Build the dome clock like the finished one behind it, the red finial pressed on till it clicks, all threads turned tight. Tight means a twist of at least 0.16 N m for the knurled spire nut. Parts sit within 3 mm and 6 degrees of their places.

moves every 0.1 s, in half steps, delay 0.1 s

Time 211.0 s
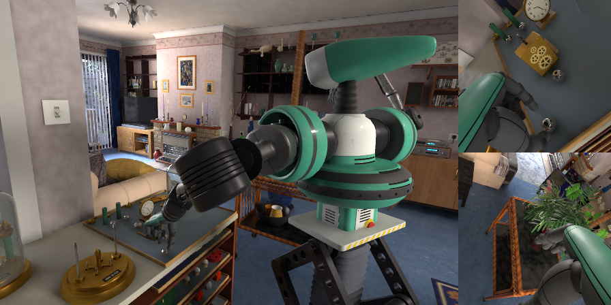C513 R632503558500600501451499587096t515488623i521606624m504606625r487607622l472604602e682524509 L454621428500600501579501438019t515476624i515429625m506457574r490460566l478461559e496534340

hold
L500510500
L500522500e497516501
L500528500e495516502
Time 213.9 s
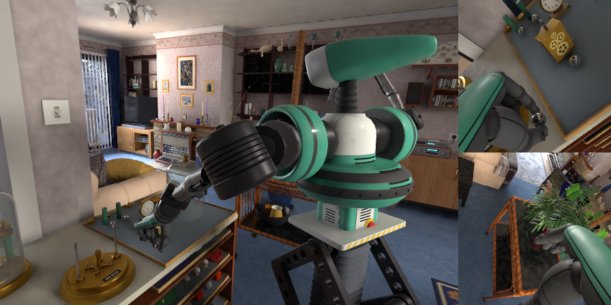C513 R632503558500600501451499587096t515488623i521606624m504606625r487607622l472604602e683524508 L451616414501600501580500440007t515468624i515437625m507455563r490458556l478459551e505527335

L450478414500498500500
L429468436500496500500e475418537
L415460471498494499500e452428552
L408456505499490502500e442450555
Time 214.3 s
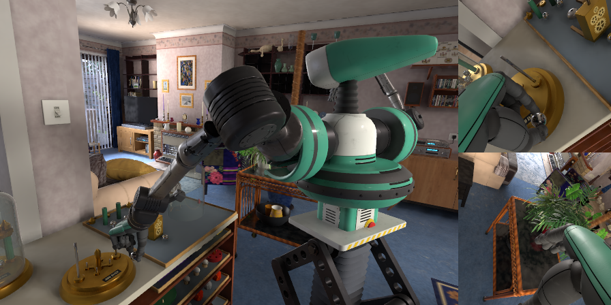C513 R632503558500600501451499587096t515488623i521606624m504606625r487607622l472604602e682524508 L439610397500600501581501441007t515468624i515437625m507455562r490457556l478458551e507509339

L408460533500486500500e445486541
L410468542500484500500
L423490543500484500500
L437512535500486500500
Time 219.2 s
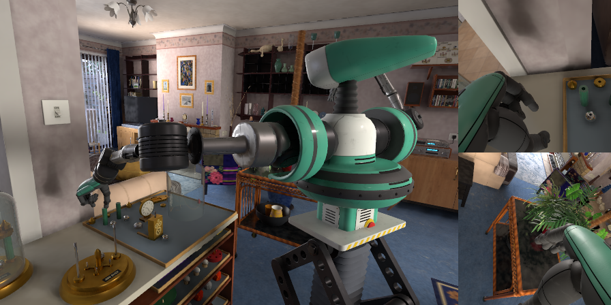C513 R632503558500600501451499587096t515488623i521606624m504606625r487607622l472604602e682524509 L392600450503595530600499493018t515476625i515430625m507457574r490460566l478461560e469532370

L523544589518474503500
L529546584516478502500
L529550574516480502500
L527554562514480503500
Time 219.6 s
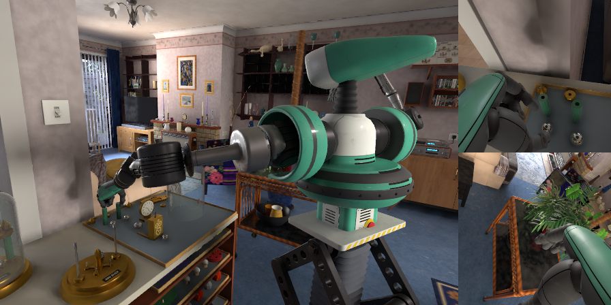C513 R632503558500600501451499587096t515488623i521606624m504606625r487607622l472604602e682524509 L396609470496591542599499511018t515476625i515430625m507457574r490460566l478461560e465543381

L519550544512484503500
L511540526510488502500
L505526510
L501510503502498501500
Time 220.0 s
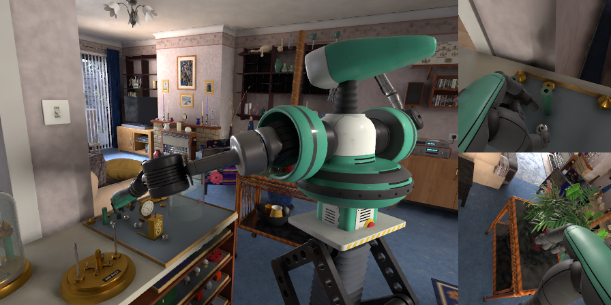C513 R632503558500600501451499587096t515488623i521606624m504606625r487607622l472604602e682524509 L400620481489586549597499523018t515476625i515430625m507457574r490460566l478461560e465552389

hold
hold
L500512500e498498506
L500524500
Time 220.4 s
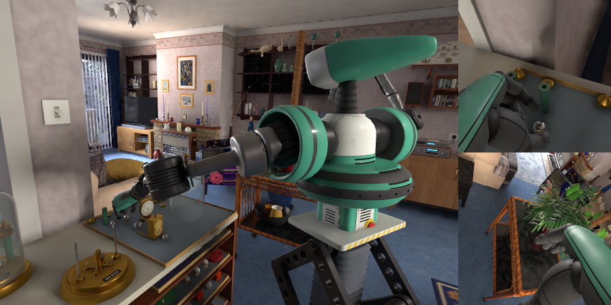C513 R632503558500600501451499587096t515488623i521606624m504606625r487607622l472604602e682524509 L400621481488586550597499524018t515476625i515430625m507457574r490460566l478461560e465553390

L498528499
L500526500t500497500i500503500
L500520500t500494500i500505500
L501512498i500505500
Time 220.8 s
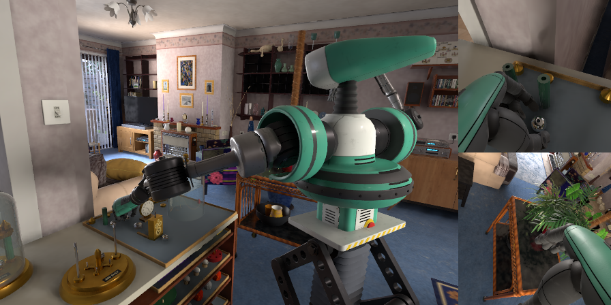C513 R632503558500600501451499587096t515488623i521606624m504606625r487607622l472604602e682524509 L400627481488586550597499524017t515476625i515430625m507457574r490460566l478461560e466555392

Lt500495500i500505500
L500500500t500496500i500505500
Lt500496500i500505500
L500500500t500497499i500503499
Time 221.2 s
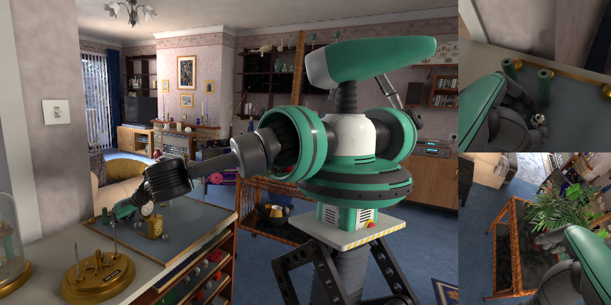C513 R632503558500600501451499587096t515488623i521606624m504606625r487607622l472604602e682524509 L400628481488586550597499524009t515470625i515436626m507457574r490460566l478461560e466556392

Lt500493498i501507498m500500498r500500498l500499498
Lt501488496i502511496m500500497r500500497l501500497
L500498500m500500497r500500497l501499497
L500492500t501488496i502512496m500500497r500500497l501499497
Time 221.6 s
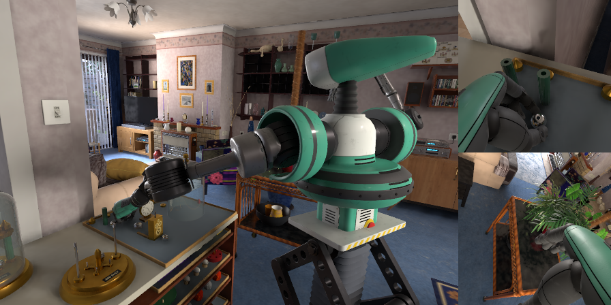C513 R632503558500600501451499587096t515488623i521606624m504606625r487607622l472604602e682524509 L400628481488586550597499524007t515469624i515438625m507456572r490460564l479461557e466556392

L500480500t501488497m500500497r500500497
L500464500m500500497r500500497l500500498
L500452500m500500497r500500497l500500498
L500440500
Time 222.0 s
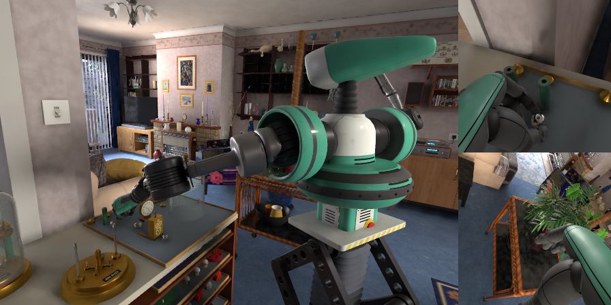C513 R632503558500600501451499587096t515488623i521606624m504606625r487607622l472604602e682524509 L400623481488586550597499524007t515469624i516438625m507456568r490460560l479460554e465554391

L500436500m500500497r500499497l500499498
L500444500
L500458500500500500500m500500497l500499498
L500476500m500499498r500499499
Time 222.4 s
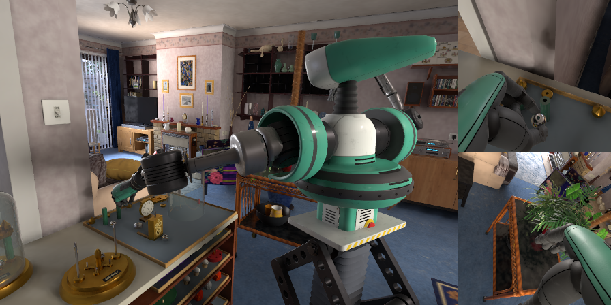C513 R632503558500600501451499587096t515488623i521606624m504606625r487607622l472604602e682524509 L400611481488586550597499524007t515469624i516438625m507456565r490459557l478459552e465549388

hold
hold
Lm500500499r499499499
L501498496
L507488481500498500500
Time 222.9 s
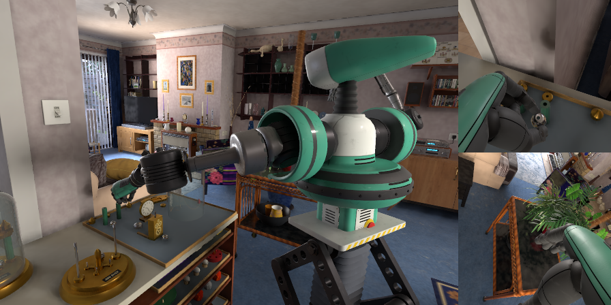C513 R632503558500600501451499587096t515488623i521606624m504606625r487607622l472604602e682524509 L400609481488586550597499524007t515469624i515438625m507455563r490458556l478459551e465548387

L512476464500496500500
L517466440500494500500
L524464421500492500500
L530464411500490500500
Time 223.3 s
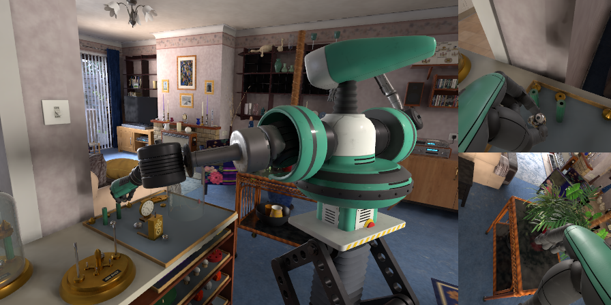C513 R632503558500600501451499587096t515488623i521606624m504606625r487607622l472604602e682524509 L403603471486586549596500528007t515469624i515438625m507455563r490457556l478458551e466543380

L532466407500488500500
L527462408500486500500
L525458409501484498500e540430442
L525454409499482497500
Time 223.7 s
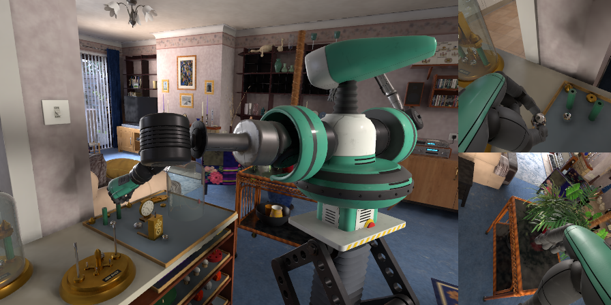C513 R632503558500600501451499587096t515488623i521606624m504606625r487607622l472604602e682524509 L410596452481586548593500537007t515469624i515438625m507455563r490457556l478458551e471526366

L525450409498482499500
L524452411498480499500
L522452412500476500500
L521458407500474500500
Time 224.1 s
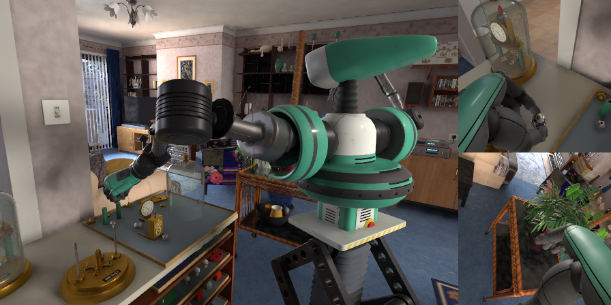C513 R632503558500600501451499587096t515488623i521606624m504606625r487607622l472604602e682524508 L415585432474586544586500550007t515469624i515438625m507455563r490457556l478458551e483512355

L522470405500474500500
L519498408500472500500
L518530417498470499500
L513558439498472499500
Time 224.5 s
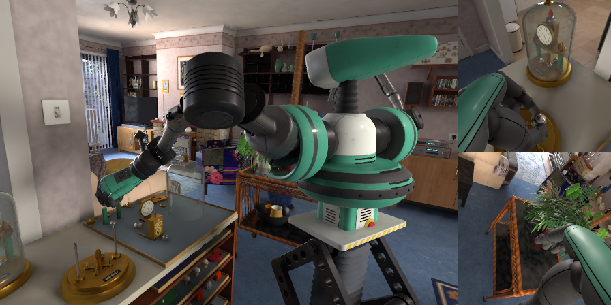C513 R632503558500600501451499587096t515488623i521606624m504606625r487607622l472604602e682524508 L420582412465586538574500567007t515469624i515438625m507455563r490457556l478458551e495503348

L506574462500472500500
L504574480500474500500
L503566488498476499500
L504560495498478499500
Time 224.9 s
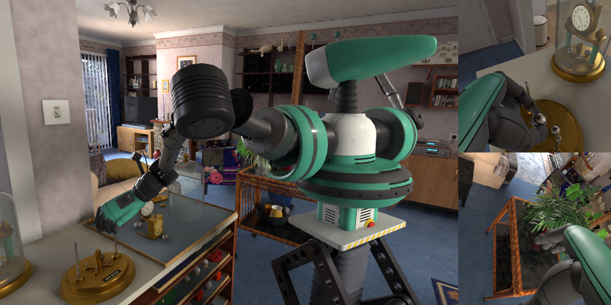C513 R632503558500600501451499587096t515488623i521606624m504606625r487607622l472604602e683524508 L421597404459586531559500581007t515469624i515438625m507455563r490457556l478458551e491507349

L503554497500480500500
L503540499500484500500
L501524498500490500500
L501512498
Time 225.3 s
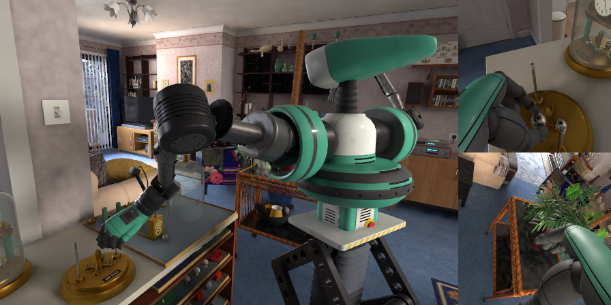C513 R632503558500600501451499587096t515488623i521606624m504606625r487607622l472604602e683524508 L421608403455586525548500588007t515469624i515438625m507455563r490457556l478458551e483515354

hold
hold
hold
L500512500503498499500e499512497
L502524501503498497500e498524495
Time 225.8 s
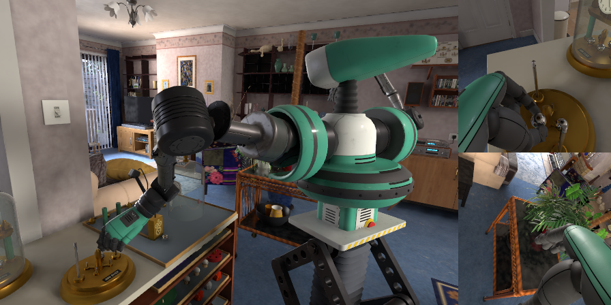C513 R632503558500600501451499587096t515488623i521606624m504606625r487607622l472604602e682524508 L421609403455586524547500588007t515469624i515438625m507455563r490457556l478458551e482516354

L502528501503500499500e498530493
L501528498e497526497
L500522500e500524496
L500514500e498516499
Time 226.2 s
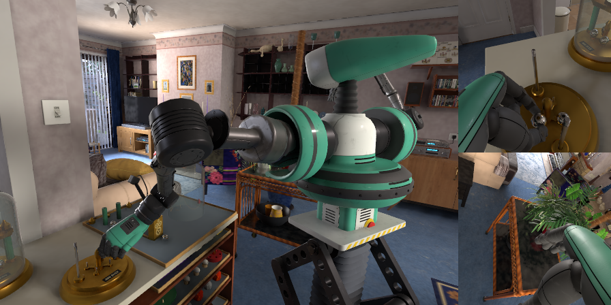C513 R632503558500600501451499587096t515488623i521606624m504606625r487607622l472604602e682524508 L422615403455586525546498589007t515469624i515438625m507455563r490457556l478458551e481521353

L500510500e498512499
L500508500e497508501
L500506500e501508498
Le500502500
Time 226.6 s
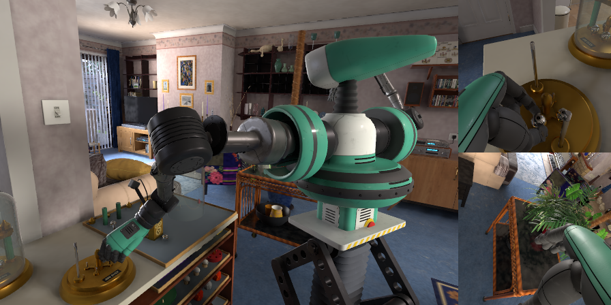C513 R632503558500600501451499587096t515488623i521606624m504606625r487607622l472604602e682524508 L421617403455586525546498589007t515469624i515438625m507455563r490457556l478458551e481524353

hold
Lt502487496i501511497
L503502499
L501506498e501508498
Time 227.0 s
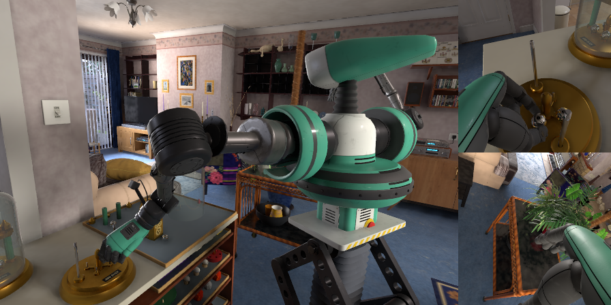C513 R632503558500600501451499587096t515488623i521606624m504606625r487607622l472604602e682524509 L421618403455586525546498589007t515468624i515438625m507455563r490457556l478458551e481525353

L501512498t501491498i501509498e501514496
L500510500t500497499i500503499e501512496
L500506500t500501500i500500499
Lt500502500i500499500
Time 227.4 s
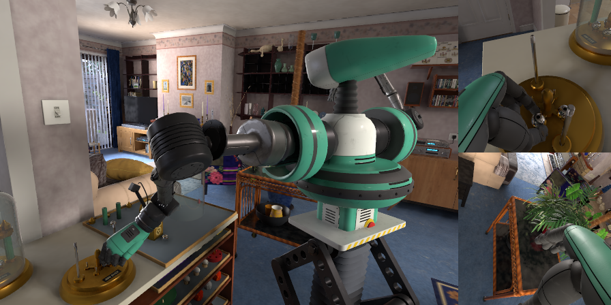C513 R632503558500600501451499587096t515488623i521606624m504606625r487607622l472604602e682524509 L422620403455586525547498588007t515468624i515436626m507455563r490457556l478458551e481527353

Lt500502500i500499500
Lt500502500i500498500
Lt500505500i500496500m500500502r500501501l500501501
Lm500501506r501503503l501502503
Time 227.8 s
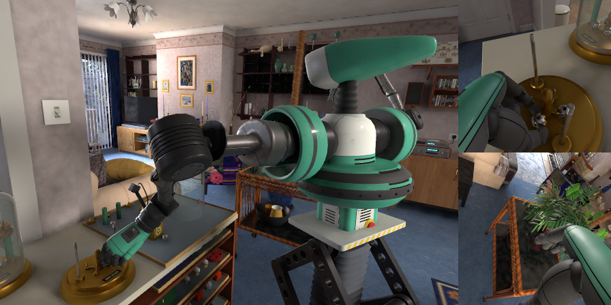C513 R632503558500600501451499587096t515488623i521606624m504606625r487607622l472604602e682524509 L422620403455586525546498589011t515471624i515435625m507455563r490457556l478458551e481527353

Lr500502506l501502505
L501494498m499500506l500501503
L501480498m499500503r500500503l500500502
L500460500r500500502l500500502
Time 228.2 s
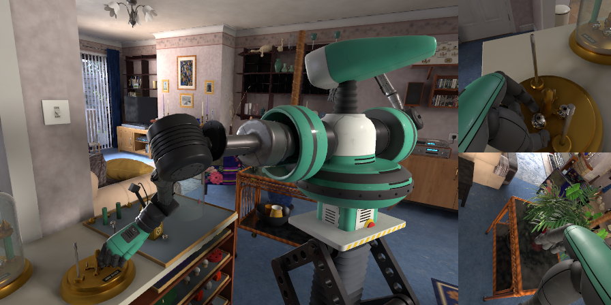C513 R632503558500600501451499587096t515488623i521606624m504606625r487607622l472604602e682524509 L422620403455586525546498589017t515475624i515431626m507456569r490460561l478461555e481527353

L499440502m500500502r500500502
L500424500t500501500i500499500m500500502r500500502l501500502
L500408500m500500502r500500502
L494404509500502500500t500501500m500500502r500500502l500500502
